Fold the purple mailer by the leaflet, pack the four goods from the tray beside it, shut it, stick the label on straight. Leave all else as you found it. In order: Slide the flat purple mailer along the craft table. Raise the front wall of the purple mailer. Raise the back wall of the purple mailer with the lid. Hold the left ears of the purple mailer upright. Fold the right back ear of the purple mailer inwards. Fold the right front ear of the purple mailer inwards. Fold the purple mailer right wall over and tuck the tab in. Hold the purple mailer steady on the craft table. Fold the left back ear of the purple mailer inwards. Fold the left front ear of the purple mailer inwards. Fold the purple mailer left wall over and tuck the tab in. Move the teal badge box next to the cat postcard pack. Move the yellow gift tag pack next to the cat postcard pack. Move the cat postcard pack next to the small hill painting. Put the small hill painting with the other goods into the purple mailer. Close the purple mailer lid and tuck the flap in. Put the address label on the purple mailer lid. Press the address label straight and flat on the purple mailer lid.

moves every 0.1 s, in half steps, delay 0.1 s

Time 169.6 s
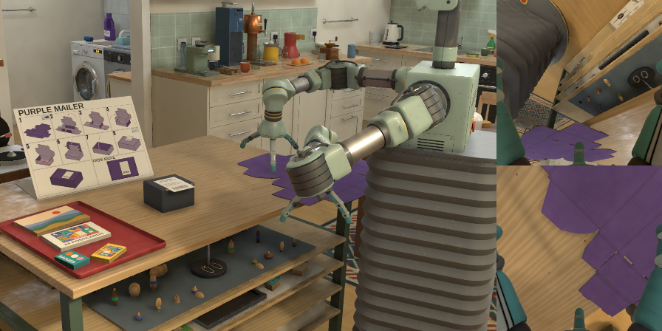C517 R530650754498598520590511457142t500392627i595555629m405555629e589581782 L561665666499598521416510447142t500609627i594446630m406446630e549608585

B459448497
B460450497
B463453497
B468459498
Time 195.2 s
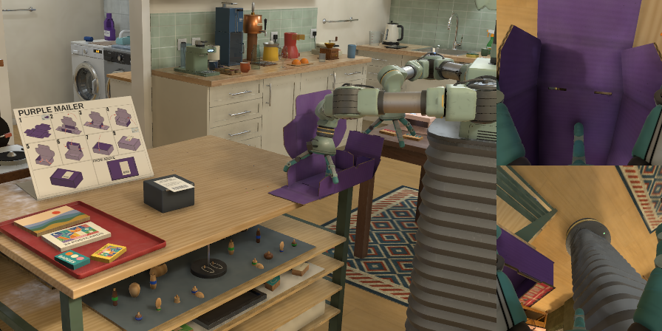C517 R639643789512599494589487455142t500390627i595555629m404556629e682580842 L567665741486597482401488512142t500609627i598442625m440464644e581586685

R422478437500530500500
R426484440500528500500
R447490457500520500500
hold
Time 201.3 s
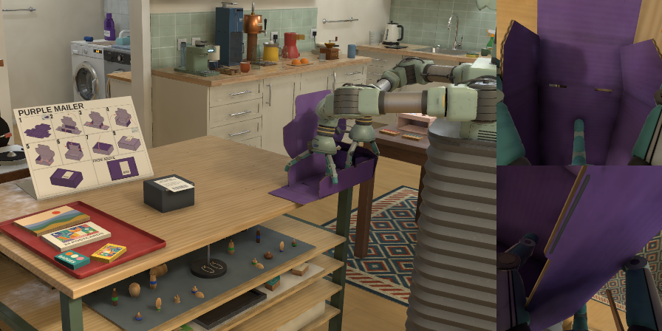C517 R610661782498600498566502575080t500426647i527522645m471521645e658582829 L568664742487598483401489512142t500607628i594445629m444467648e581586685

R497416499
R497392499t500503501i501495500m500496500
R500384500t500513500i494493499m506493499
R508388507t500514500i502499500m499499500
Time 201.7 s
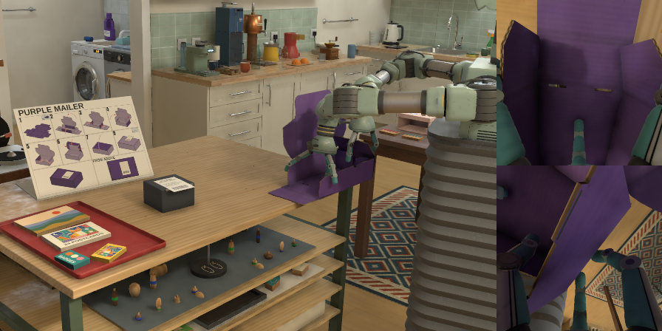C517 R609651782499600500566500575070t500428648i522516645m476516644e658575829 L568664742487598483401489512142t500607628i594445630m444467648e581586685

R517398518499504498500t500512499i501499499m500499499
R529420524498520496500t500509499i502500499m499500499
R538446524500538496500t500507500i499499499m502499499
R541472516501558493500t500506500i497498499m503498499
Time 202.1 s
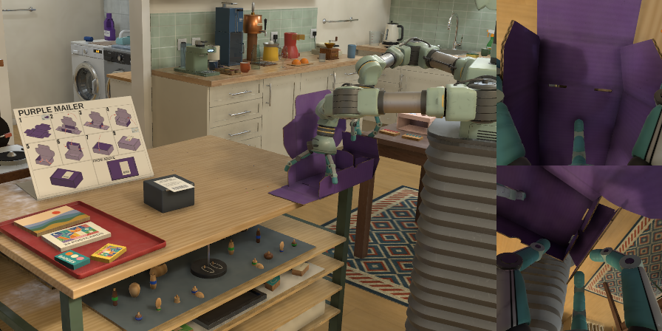C517 R612633785500600500569500573057t500444647i523514644m477513644e663564831 L568664742487598483401489512142t500607628i594445630m444467648e581586685

R537488509501568493500t500505500i497498499m504498499
R534496502500574491500t500500499i512507503m488507503
R534500502500576491500t500508500
R533500500500578491500t500507499i504502501m496502501
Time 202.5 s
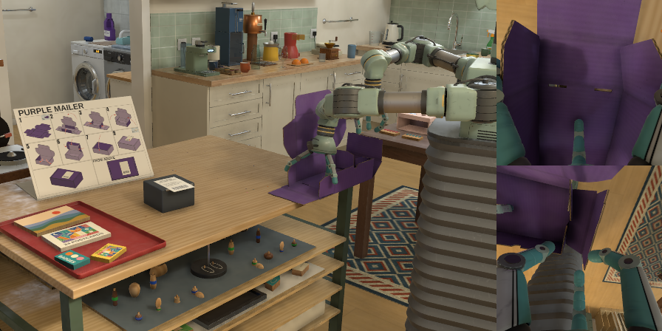C517 R619630787503600499590497544052t500450647i523513644m478513644e668564834 L568664742487598483401489512142t500607628i594445630m444467648e581586685

R533500500500578491500t500518497i483490494m517490494
R533500500500578491500t500504500i503502501m497502501
R533498500500578491500t500501501
R533498500500578491500
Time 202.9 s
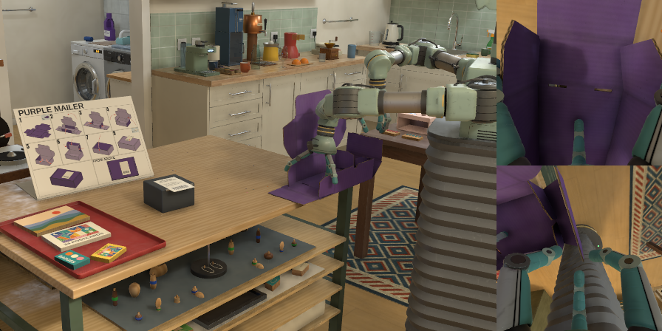C517 R625630787507600497600493500042t500463645i522513644m479512643e671567837 L568664742487598483401489512142t500607628i594445630m444467648e581586685

R535500499500578491500
R533500500500576491500
R533502500500574491500e527512511
R524514500501554493500i501500500e519516509
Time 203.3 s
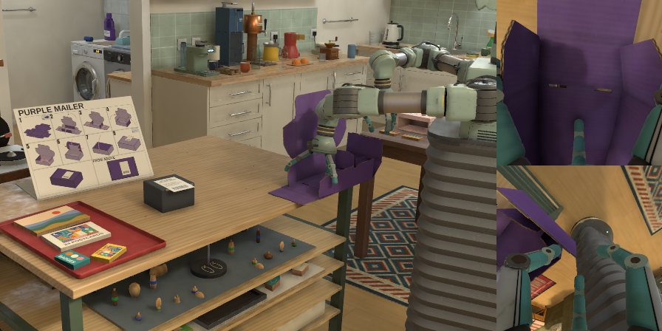C517 R631630787510599493589488457062t500460647i533520647m467519647e676570839 L568664742487598483401489512142t500607628i594445630m444467648e581586685

R513532499e509522505
R504546498
R499552498
R497554499
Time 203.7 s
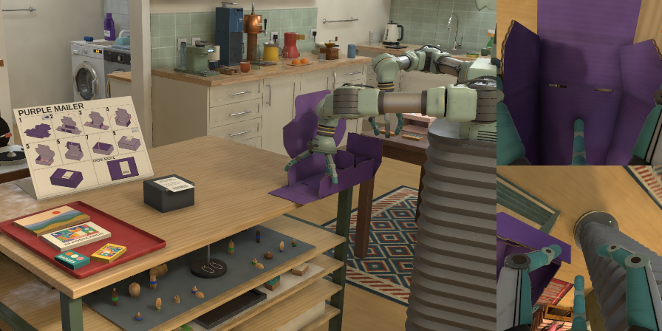C517 R634634788511599491576486437063t500460647i534520647m467519647e678573840 L568664742487598483401489512142t500607628i593445630m444467648e581586685

R497552499
R499536498
R499520498
hold
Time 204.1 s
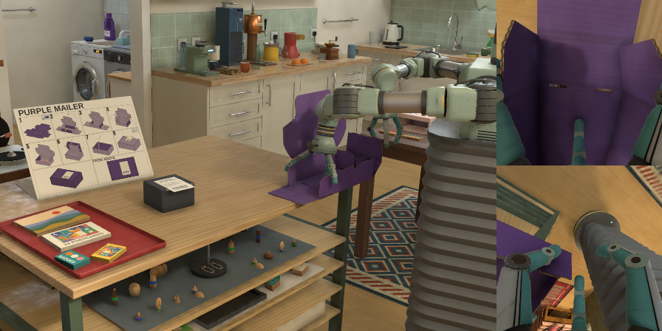C517 R634643788511599491576486437063t500460647i534520647m467519647e678579840 L568664742487598483401489512142t500607628i593445630m444467648e581586685

hold
hold
R483496483500490500500
R470494468501478502500
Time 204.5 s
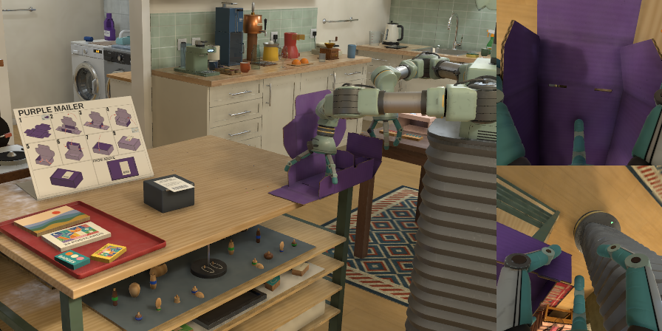C517 R634644788511599491576486437063t500460647i534520647m467519647e678579840 L568664742487598483401489512142t500607628i593445630m444467648e581586685

R457492456501468502500
R454490453499464503500
R454490453499464503500t500501500
R457494456500462504500
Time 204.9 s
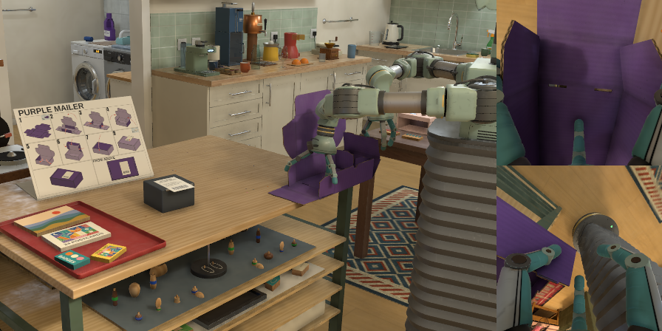C517 R626642780511599493588487454062t500460647i534520647m467519647e667577835 L568664742487598483401489512142t500607628i593445630m444467648e581586685

R471504472501452513500
R488514493502440523500
R500520509499432531500
R501520517495428537500
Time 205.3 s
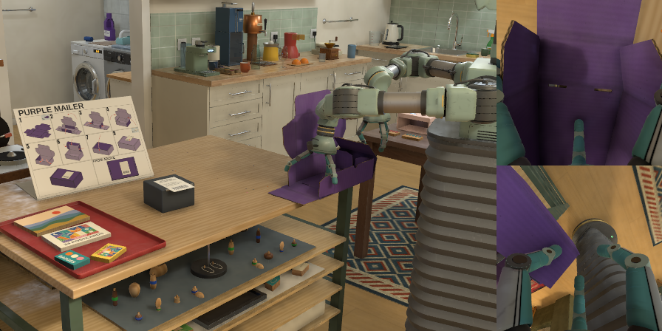C517 R623643777504600496597495478062t500461647i534520647m467519647e663576833 L568664742487598483401489512142t500607628i593445630m443467648e581586685

R500520518491430537500t500499500
R495518518487430537500
R491516518482432537500
R488516517478432537500
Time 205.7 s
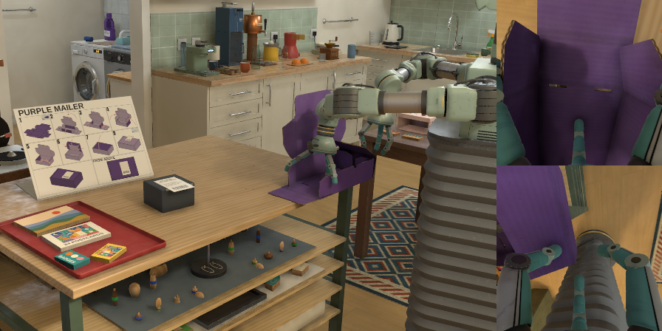C517 R622647781483598486595520523062t500461646i534520647m467519647e678580840 L568664742487598483401489512142t500607628i593445630m444467648e581586685

R483518517471434538500
R480518514468436535500
R473518508471440531500
R465518501478448528500
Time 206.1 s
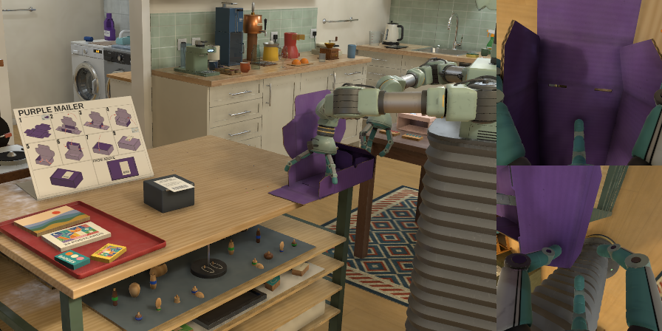C517 R619650782474589461575543550062t500461646i534520647m467519647e691586844 L568664742487598483401489512142t500607628i593445630m444467648e581586685

R454524486491464519500e474516492
R447530476511480508500e433506480
R449538475532490489500
R457546483553494475500
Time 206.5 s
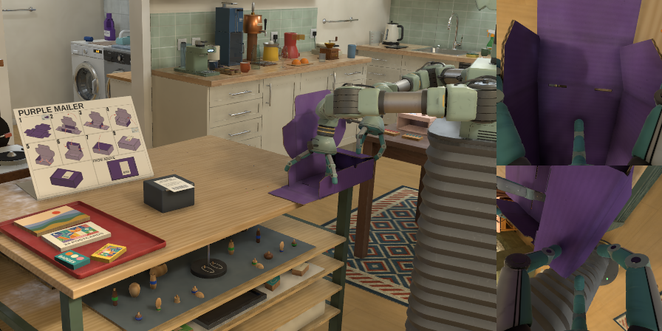C517 R612654780474586456562549561062t500461646i534520647m467519647e687588843 L568664742487598483401489512142t500607628i593445630m444467648e581586685

R475552498565496465500
R492554511569498463500
R501540515551498472500
hold
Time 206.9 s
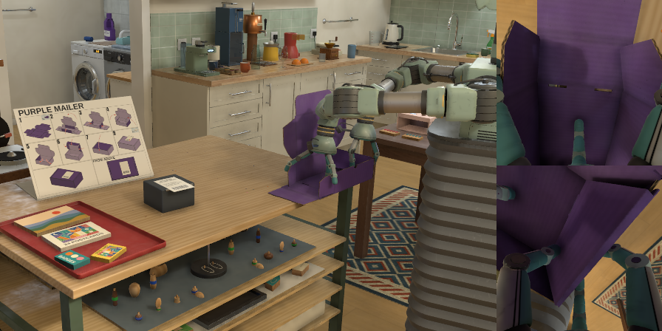C517 R609663781492599488566514574064t500459647i534520647m466520647e665583834 L568664742487598483401489512142t500607628i593445630m443467648e581586685

R501506506511500495500
R501500502t500502500
hold
hold
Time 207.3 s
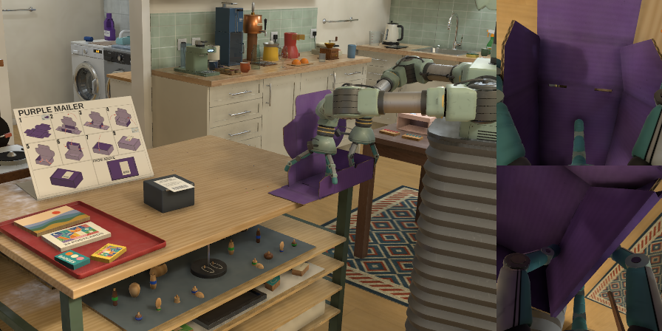C517 R609664782496600496566506575064t500459647i534520647m466520647e659581830 L568664742487598483401489512142t500607628i593445630m444467648e581586685

R499500498502500499500t500501500i495497500m504497500
R499498498
R499498498503500496500t500500499i495497500m504497500
Rt500500499i495497500m505497500
